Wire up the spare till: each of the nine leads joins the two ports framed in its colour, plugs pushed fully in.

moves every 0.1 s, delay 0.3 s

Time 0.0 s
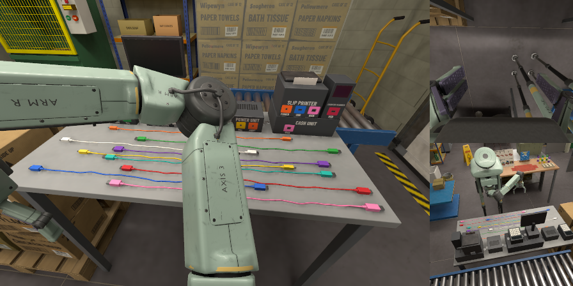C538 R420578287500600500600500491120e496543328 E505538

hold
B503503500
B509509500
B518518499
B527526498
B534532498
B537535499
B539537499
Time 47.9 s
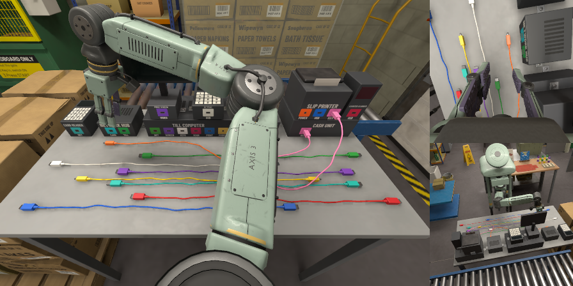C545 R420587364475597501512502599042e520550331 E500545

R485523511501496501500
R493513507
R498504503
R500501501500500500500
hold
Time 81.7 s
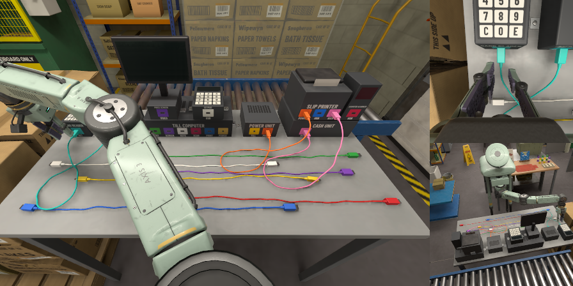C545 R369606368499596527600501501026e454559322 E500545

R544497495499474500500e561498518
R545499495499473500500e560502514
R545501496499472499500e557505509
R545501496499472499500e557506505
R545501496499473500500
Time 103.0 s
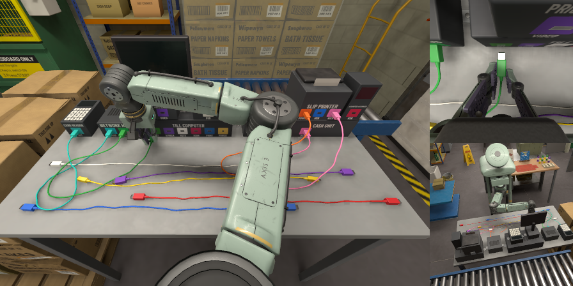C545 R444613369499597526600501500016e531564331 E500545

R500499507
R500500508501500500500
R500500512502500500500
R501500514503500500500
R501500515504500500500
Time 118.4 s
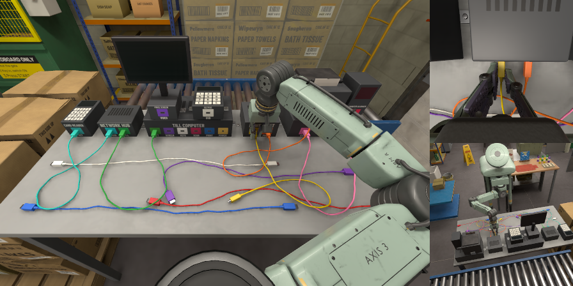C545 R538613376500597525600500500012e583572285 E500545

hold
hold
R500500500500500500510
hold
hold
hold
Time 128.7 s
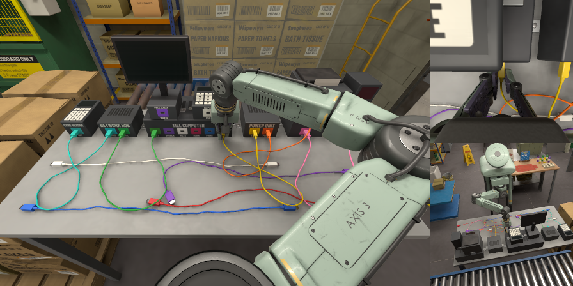C545 R508613375500596526600500500012e573554296 E500545

R500499499499500501510
hold
R500499499500500500500
hold
hold
hold
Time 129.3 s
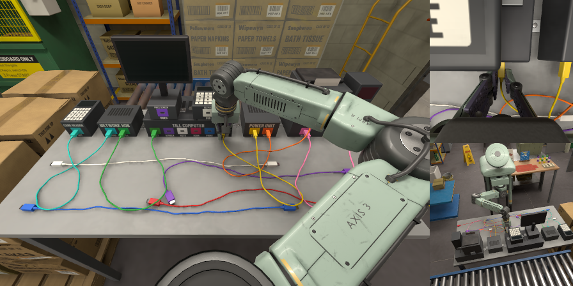C545 R508613376499596526600501500012e573554296 E500545

hold
hold
R500499499
R500493495
R500485490
R501482481
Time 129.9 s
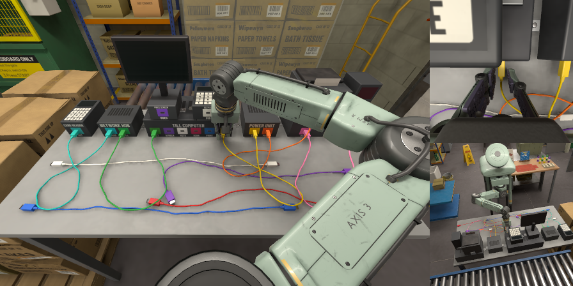C545 R508613375500596527600500500022e573554296 E500545

R502484473500502500520
R508489470500508500500e511500480
R514494470499515500500e512504480
R520498470499521500500
R524499468499525500500
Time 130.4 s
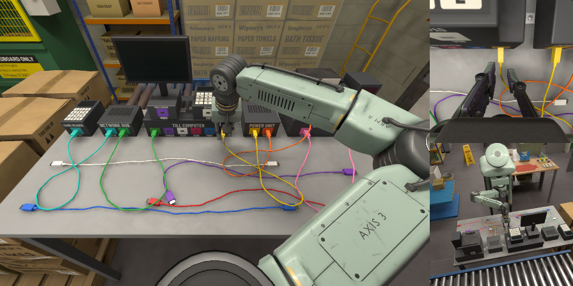C545 R509606367500596527600500499023e576551290 E500545

R525500468500526500500
R525501468499527500500e509499473
R525501469499527500500e510507476
R525500469499527500500
R525500468499527500500
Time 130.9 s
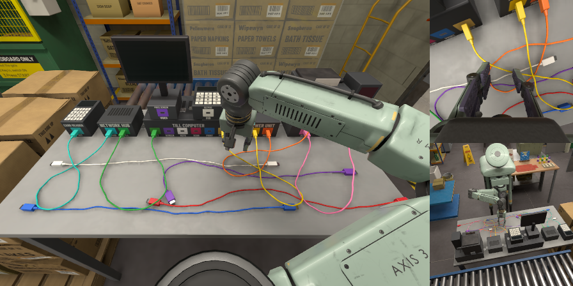C545 R520604350510596525592501461042e582549276 E500545

R525500468499526500500
R524500469500525500500
R524501469499526500500e500492467
R525501468499527500500
R525500468499526500500
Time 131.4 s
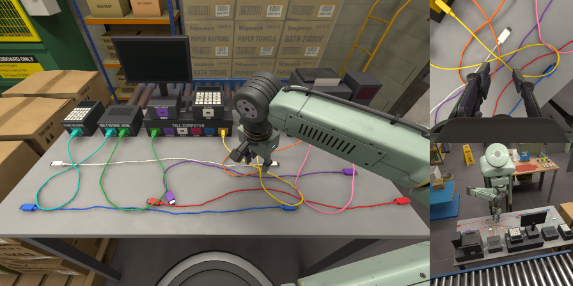C545 R534604333520597517562501421042e586550260 E500545

R523500470500524500500
R520500474500522500500
R515500480499517500500
R509500488499510500500
R504500495499505500500
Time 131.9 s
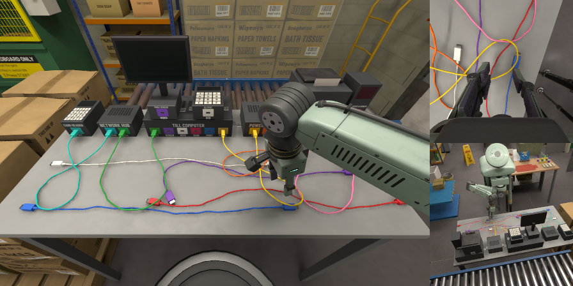C545 R547604316525597506518501402042e585548240 E500545

hold
R500500500
hold
R499501500500500500485
R492505500500500503500e501501500
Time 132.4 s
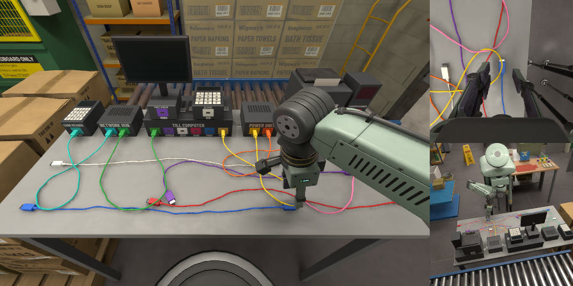C545 R551604310525597500500500400042e585547234 E500545

R483509500500500507500e503506502
R475512500500500511500e505511504
R471515499500500512500
R474516499500500511500
R480515500500500509500
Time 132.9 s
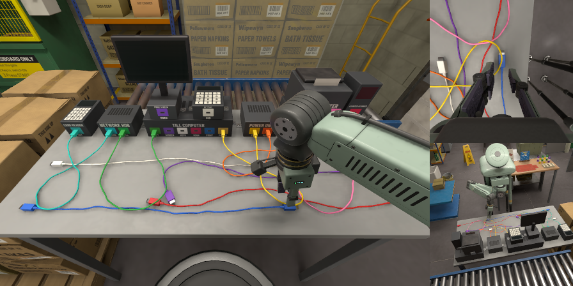C545 R548606310521598500500500400028e585548235 E500545

R488515500
R496514500501500502500
R503512500
R508509500
R512505500
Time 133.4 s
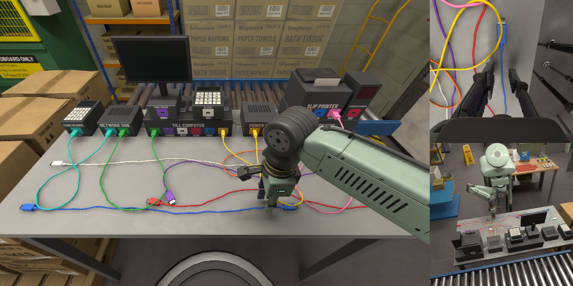C545 R536615310504600500500500400027e588555238 E500545

R516501500
R518500500
R518500500
R518500499
R518500499
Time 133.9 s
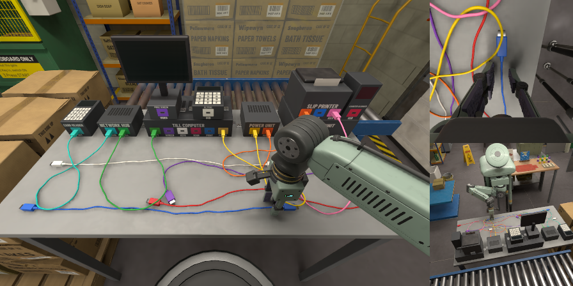C545 R541619310503600500500500400027e588560234 E500545

R518500500
R516500500e498500492
R511500500500500497500e497492498
R504499500500500493500e499490504
R496499500500500489500e499485513
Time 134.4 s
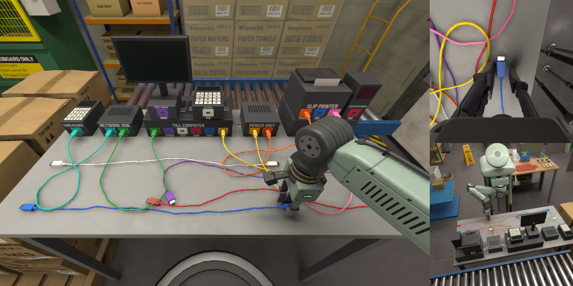C545 R551619309503600500500500400027e588562228 E500545

R491500501500500487500e499479520
R490501500500500488500
R493502500500500491500
R497502500
R499501500500500499500
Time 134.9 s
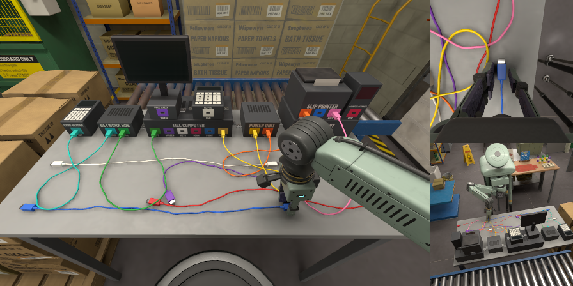C545 R552619310517598500500500400027e587556232 E500545

hold
hold
R500500500500500500473
hold
hold
hold
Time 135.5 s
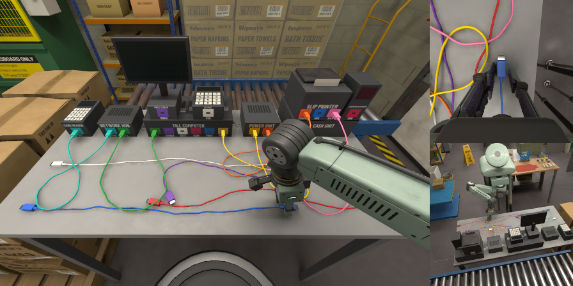C545 R550620309525597500500500400027e587552236 E500545

hold
hold
hold
hold
hold
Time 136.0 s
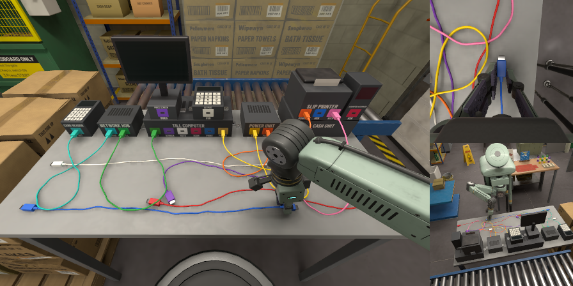C545 R550620309526597500500500400016e587552236 E500545

hold
R501489500
R503478500
R509469498500499500500
R517464497
R527457496499499499500e492490478
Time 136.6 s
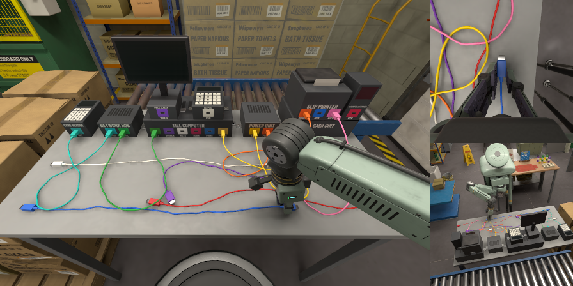C545 R550618309526597500500501400016e586552236 E500545

R535454495499498499500e491491477
R544455493500497499500e492498476
R550462492500497499500e494502478
R556474491499497499500e492499479
R561485491499497498500e489494478
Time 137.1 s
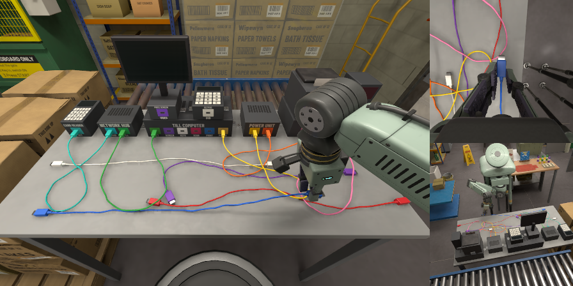C545 R561597308526597501502500400016e583548226 E500545

R563494491500496498500e493500482
R564499491501496498500e499509488
R565503490500496498500e502514492
R564506490500496498500e503514496
R562511491500496498500e504514498
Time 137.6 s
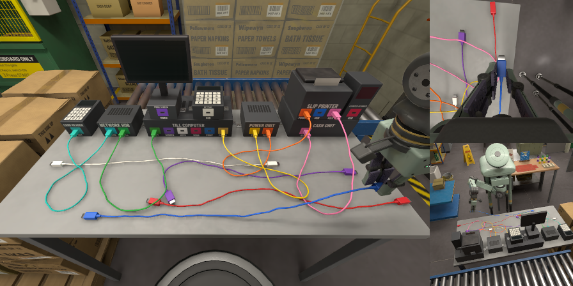C545 R591584303526596502509500400016e579547215 E500545

R558515492500497498500e506515502
R549513497500496497500e506511506
R538506506501495497500e506506510
R527491521501492495500e507498520
R521478534501490493500e508492529
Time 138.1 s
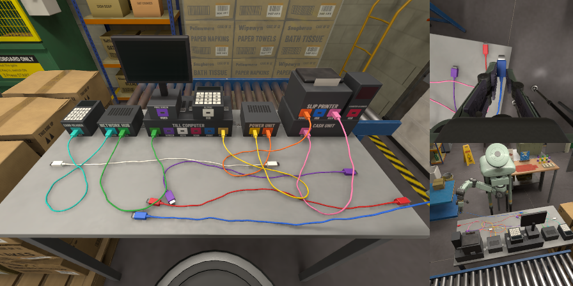C545 R625588298527596505516500401016e581555213 E500545

R519469544502488492500e508489536
R519465548503487492500e508491540
R516468545503487493500
R511473541502487494500
R497485534502485496500
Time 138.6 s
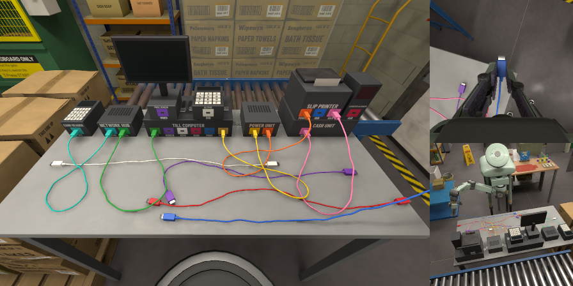C545 R639583308533594510529500404016e585554226 E500545

R482497528501483499500
R467507524499479502500e502506503
R457512525497475504500e502507504
R454514525496473504500e502506506
R453514525496473504500e502504509
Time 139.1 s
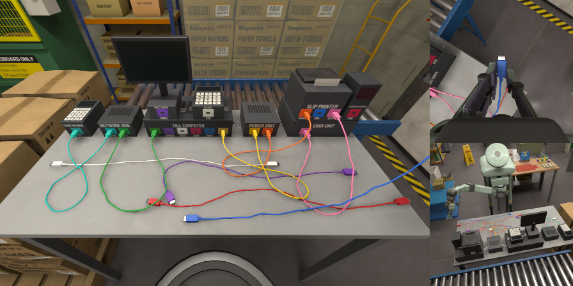C545 R643570329537590523553500415016e587552240 E500545

R452515525496473503500e502505511
R453515524495473503500
R454515524495473503500
R454514525495474502500e502509525
R462515525496479501500e500504524
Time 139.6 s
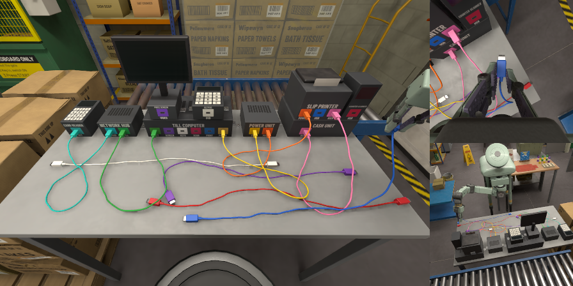C545 R617577344517594531589500454016e588555244 E500545

R472517525497484501500
R482518527498489501500
R491518526499495500500
R496515521500498500500
R499511515
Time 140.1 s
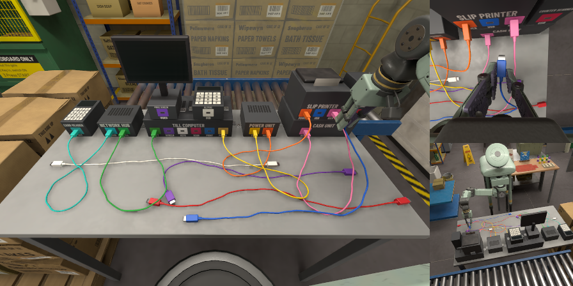C545 R595585358501596527600500495016e589559257 E500545

R500506509
hold
R500500500
hold
R500500500
